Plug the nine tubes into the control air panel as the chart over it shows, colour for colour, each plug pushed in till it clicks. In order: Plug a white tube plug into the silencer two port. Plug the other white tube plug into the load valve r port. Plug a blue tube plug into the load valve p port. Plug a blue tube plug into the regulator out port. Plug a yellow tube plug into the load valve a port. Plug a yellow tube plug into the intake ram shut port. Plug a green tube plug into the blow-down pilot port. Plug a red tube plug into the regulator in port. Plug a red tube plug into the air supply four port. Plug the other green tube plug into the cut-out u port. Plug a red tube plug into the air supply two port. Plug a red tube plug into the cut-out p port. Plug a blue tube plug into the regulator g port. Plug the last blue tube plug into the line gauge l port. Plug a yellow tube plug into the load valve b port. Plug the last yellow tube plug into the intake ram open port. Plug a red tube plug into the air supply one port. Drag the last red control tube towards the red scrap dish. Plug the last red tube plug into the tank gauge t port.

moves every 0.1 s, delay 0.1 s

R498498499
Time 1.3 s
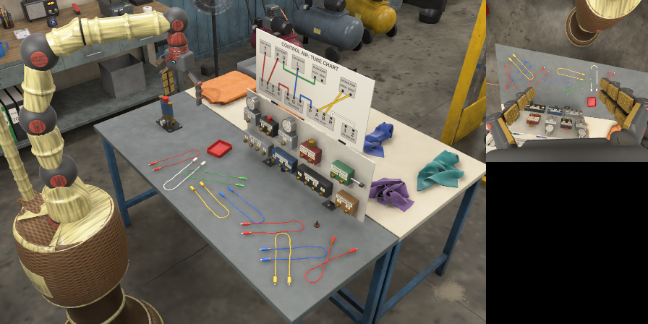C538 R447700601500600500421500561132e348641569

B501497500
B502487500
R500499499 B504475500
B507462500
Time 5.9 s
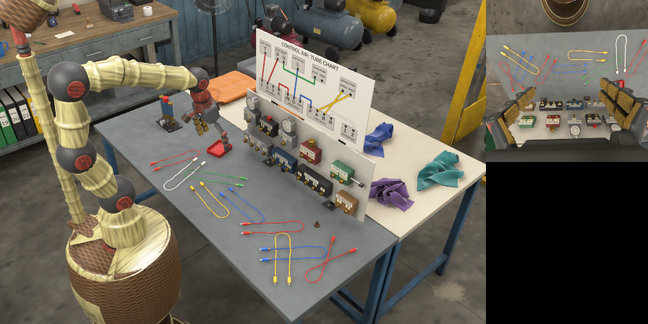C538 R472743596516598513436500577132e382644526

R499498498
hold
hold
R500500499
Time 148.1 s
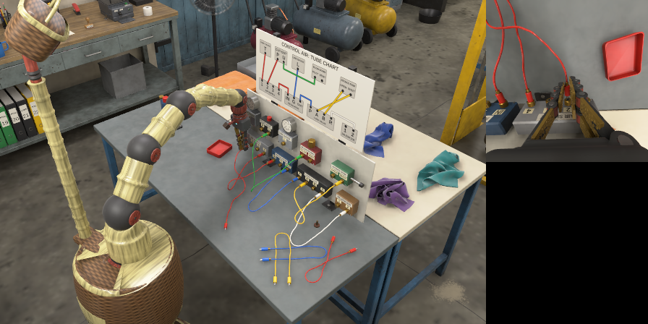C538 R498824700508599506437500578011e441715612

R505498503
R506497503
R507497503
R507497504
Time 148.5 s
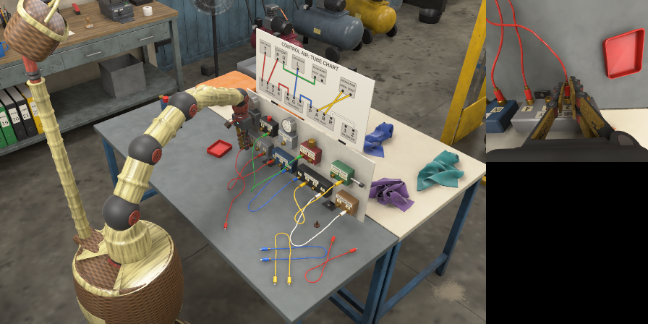C538 R499824701508600506437500577011e442717613

R508497504
hold
hold
hold
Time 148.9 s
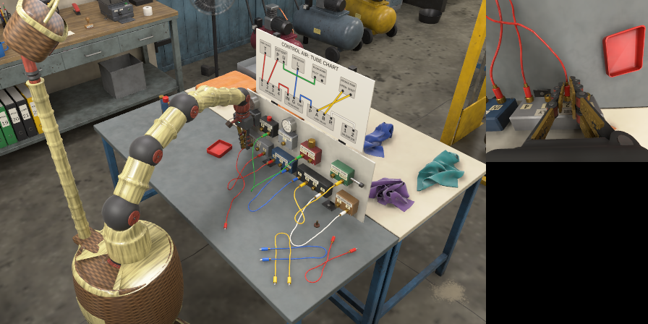C538 R500824702507600505437500577011e443719614

R502497500
R500497498
hold
hold
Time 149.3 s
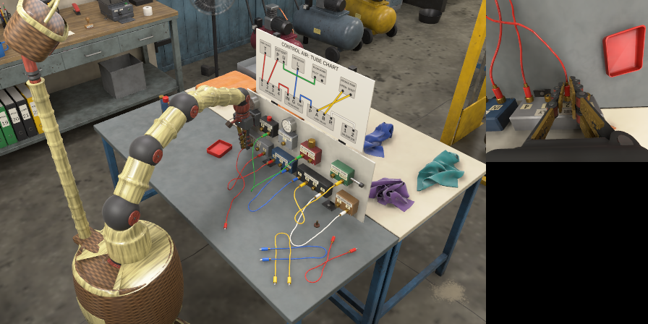C538 R500824702508599506437500577011e442717613

hold
R500497498500500500515
hold
hold
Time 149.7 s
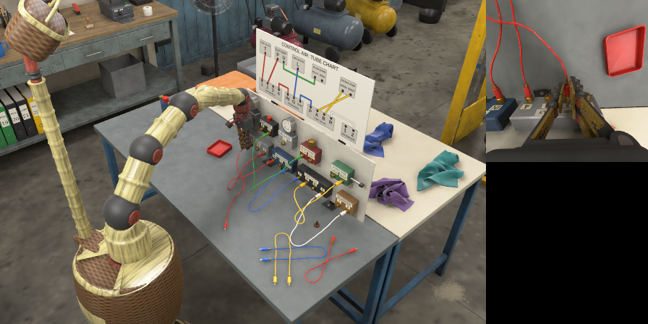C538 R500824702508600506437500577011e442717613

hold
hold
R500498498
hold
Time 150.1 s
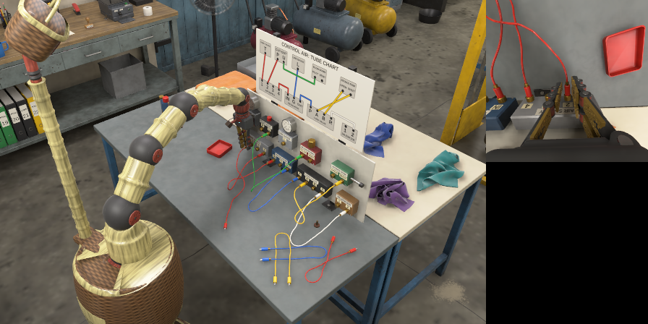C538 R500823702508599506437500577026e442717613

hold
R499498498
R494492493
R487486487
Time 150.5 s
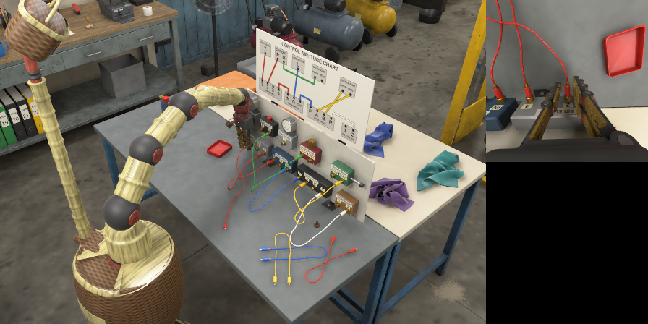C538 R499823701508600506437500577026e442716612

R473480477
R461480467
R455484457500504500500
R457490451500509500500
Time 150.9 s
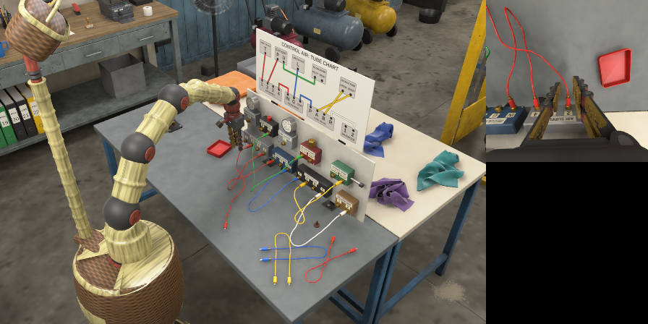C538 R485816689509599507438500578026e432700602

R468496445499520501500
R480499441499530501500
R492502441499537501500
R498503444500539501500
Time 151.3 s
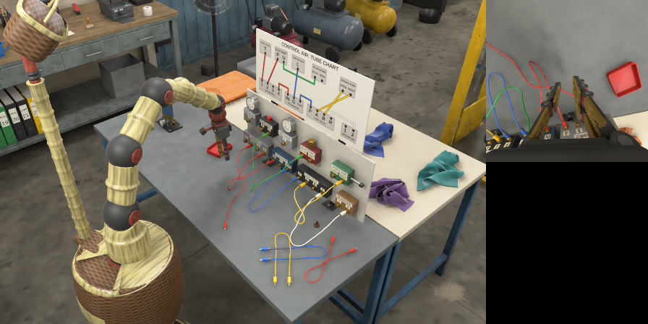C538 R475816666511599504471500596026e424688588

R502503446500539501500
R502503446499539501500
R502503447499540500500
R502504447499540500500
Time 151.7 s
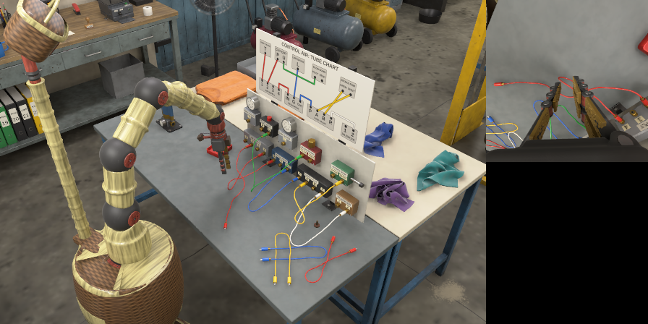C538 R476818645511599498526499597026e423683577

R503503447499540500500
R502503447499539501500
R502503448500539500500
R502503447500539500500
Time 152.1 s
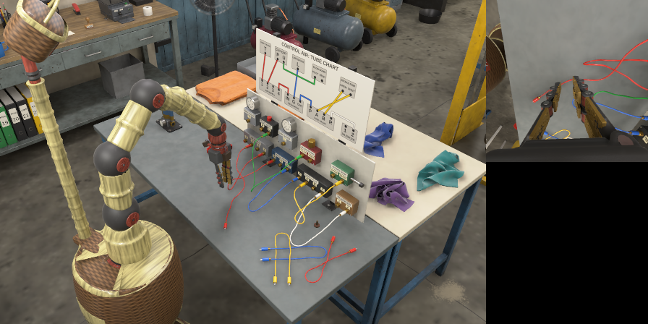C538 R476820623507599493573499568026e422680568

R502503447499540500500
R502504448499540500500
R502510449499539500500
R502517451499536500500
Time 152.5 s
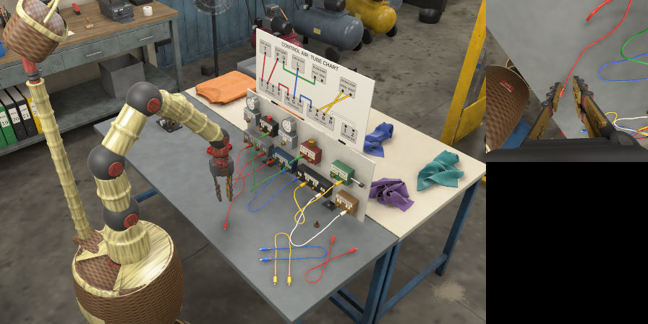C538 R477823602502600490598500518026e421679560

R501527463499527500500
R501533477500517500500
R500530490
R500520497499502500500
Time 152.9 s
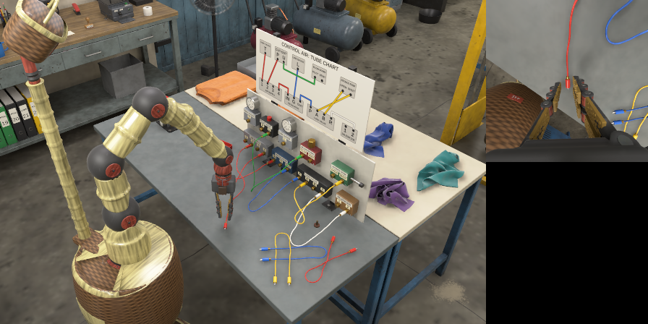C538 R477835591499600490600501491026e428683560

R499509500
R499502499500500499500
hold
hold
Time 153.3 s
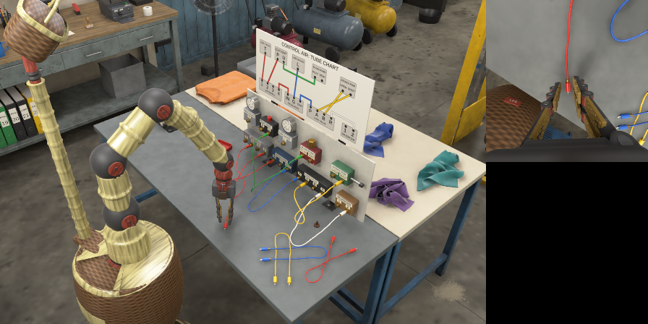C538 R477838591499599490600500490026e429684561

hold
R500499500
R500499501
hold
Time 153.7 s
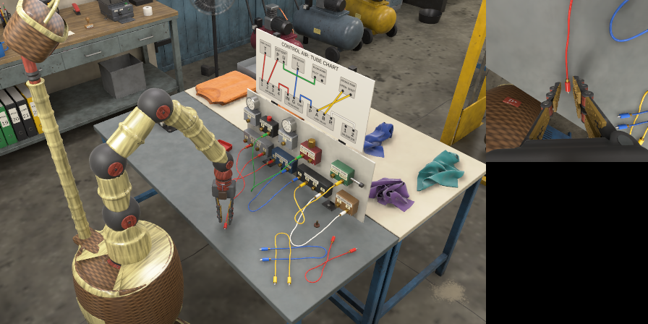C538 R478838592499599489600500490026e429684561

hold
R499498500
hold
hold
R500500499
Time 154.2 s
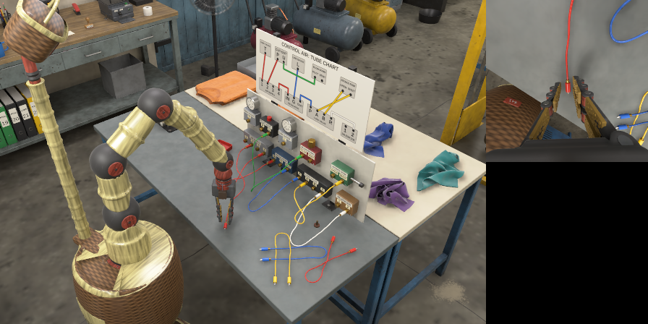C538 R477837592499599489600500490026e429684561

R501502498500499500500
R501504497
R500504498
R500504499
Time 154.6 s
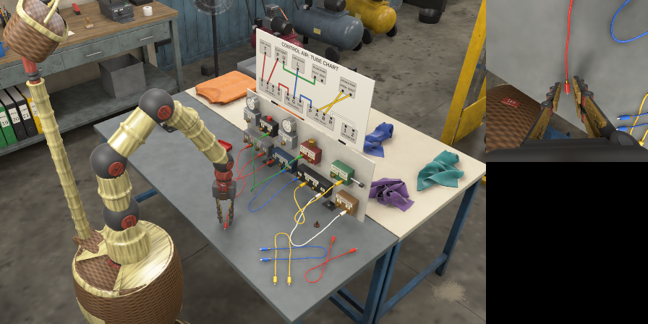C538 R478839591499599489600500491026e430685562

R500504499
R499505499
R499505499
R499505500
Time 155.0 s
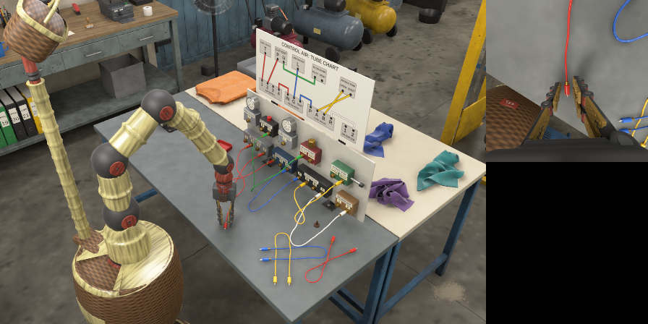C538 R478842591499599489600500491026e432686563

R499505499
R499499499
hold
hold
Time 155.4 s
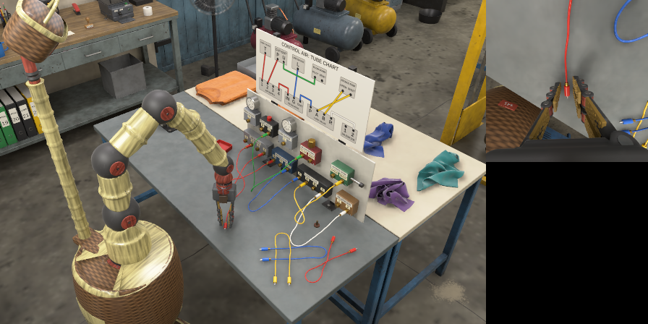C538 R478842592500599490600500491026e432687563

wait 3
R499499499500500500474
hold
R499500499
hold
hold
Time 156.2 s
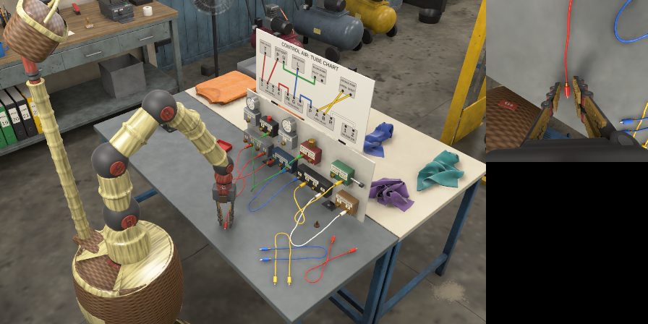C538 R478842591500599490600499491021e432687563

hold
hold
hold
R500488500
